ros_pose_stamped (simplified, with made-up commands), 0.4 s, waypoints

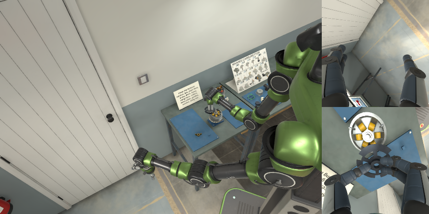R 487 -469 984, -2 6 -100, -39 92 6, 19, tips 0 -18 130, 12 18 131, -12 18 131. L 727 220 1018, 48 0 -88, -88 0 -48, 126, tips 0 75 145, 12 -74 147, -12 -74 147. Base. Camera 211 614 2184, 40 -58 -71, -89 -43 -15
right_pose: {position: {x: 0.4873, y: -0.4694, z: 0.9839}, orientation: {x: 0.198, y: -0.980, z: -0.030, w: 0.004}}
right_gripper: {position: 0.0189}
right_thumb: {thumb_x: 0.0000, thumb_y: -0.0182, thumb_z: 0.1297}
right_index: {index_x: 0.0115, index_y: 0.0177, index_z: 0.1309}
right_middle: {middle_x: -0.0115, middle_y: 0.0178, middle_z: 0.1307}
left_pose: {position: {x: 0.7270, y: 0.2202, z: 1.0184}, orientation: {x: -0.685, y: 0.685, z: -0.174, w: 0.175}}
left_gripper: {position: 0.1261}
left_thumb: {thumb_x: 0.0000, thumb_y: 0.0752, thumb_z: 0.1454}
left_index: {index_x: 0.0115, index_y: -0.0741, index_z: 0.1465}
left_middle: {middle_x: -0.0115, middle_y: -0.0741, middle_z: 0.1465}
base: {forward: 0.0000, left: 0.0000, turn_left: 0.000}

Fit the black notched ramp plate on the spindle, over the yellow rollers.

right_pose: {position: {x: 0.4565, y: -0.4934, z: 0.9813}, orientation: {x: 0.193, y: -0.981, z: -0.025, w: 0.004}}
right_gripper: {position: 0.0041}
right_thumb: {thumb_x: 0.0000, thumb_y: -0.0093, thumb_z: 0.1248}
right_index: {index_x: 0.0115, index_y: 0.0108, index_z: 0.1280}
right_middle: {middle_x: -0.0115, middle_y: 0.0118, middle_z: 0.1278}
left_pose: {position: {x: 0.7269, y: 0.2202, z: 1.0184}, orientation: {x: -0.685, y: 0.685, z: -0.174, w: 0.175}}
base: {forward: 0.0000, left: -0.0001, turn_left: 0.000}
